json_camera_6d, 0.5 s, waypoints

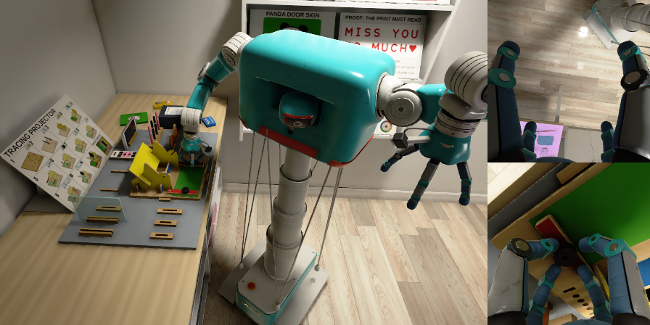R -219 -7 1268, -11 76 64, -98 4 -21, 35, tips 0 -24 123, 24 0 123, 0 24 122, -23 0 123. L 352 39 593, -2 77 63, -78 -41 47, 126, tips 0 73 123, 73 0 123, 0 -73 123, -73 0 123. Base. Camera 862, 2 -77 -63
{"right": {"position": [-0.219, -0.007, 1.268], "rotation": [0.179, 0.646, -0.742, -0.978, 0.035, -0.205], "gripper": 0.035, "thumb": [0.000, -0.024, 0.123], "index": [0.024, 0.000, 0.123], "middle": [0.000, 0.024, 0.122], "ring": [-0.023, 0.000, 0.123]}, "left": {"position": [0.352, 0.039, 0.593], "rotation": [-0.622, 0.486, -0.615, -0.783, -0.409, 0.469], "gripper": 0.126, "thumb": [0.000, 0.073, 0.123], "index": [0.073, 0.000, 0.123], "middle": [0.000, -0.073, 0.123], "ring": [-0.073, 0.000, 0.123]}, "base": [0.000, 0.000, 0.000]}

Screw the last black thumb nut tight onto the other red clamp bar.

{"right": {"position": [-0.220, -0.006, 1.267], "rotation": [0.957, 0.251, -0.143, -0.268, 0.590, -0.762], "gripper": 0.035, "thumb": [0.000, -0.025, 0.123], "index": [0.024, 0.000, 0.123], "middle": [0.000, 0.023, 0.123], "ring": [-0.024, 0.000, 0.123]}, "left": {"position": [0.352, 0.040, 0.593], "rotation": [-0.621, 0.486, -0.615, -0.783, -0.408, 0.469], "gripper": 0.126, "thumb": [0.000, 0.073, 0.123], "index": [0.073, 0.000, 0.123], "middle": [0.000, -0.073, 0.123], "ring": [-0.073, 0.000, 0.123]}, "base": [0.000, 0.000, -0.001]}
